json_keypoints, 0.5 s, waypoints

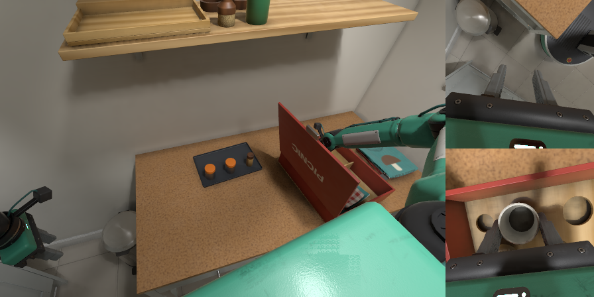R 540 -651 63, 40 0 -92, -1 -100 0, 57. L 445 288 274, 4 -11 -99, -94 -35 0, 44. Base. Head -24 48. Camera 126 -33 822, 61 -27 -75, -41 -91 0
{"right": {"points": [492.5, -650.3, 173.2, 541.0, -612.4, 63.3, 539.9, -689.3, 63.2]}, "left": {"points": [440.7, 301.3, 392.8, 415.3, 276.6, 273.8, 475.0, 298.8, 273.5]}, "base": [0.0, 0.0, 0.000], "head": [-0.418, 0.839]}

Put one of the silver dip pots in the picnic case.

{"right": {"points": [492.5, -649.8, 184.5, 540.8, -604.4, 74.5, 539.6, -696.4, 74.4]}, "left": {"points": [441.0, 300.8, 392.9, 415.5, 276.2, 273.9, 475.3, 298.4, 273.6]}, "head": [-0.417, 0.841]}
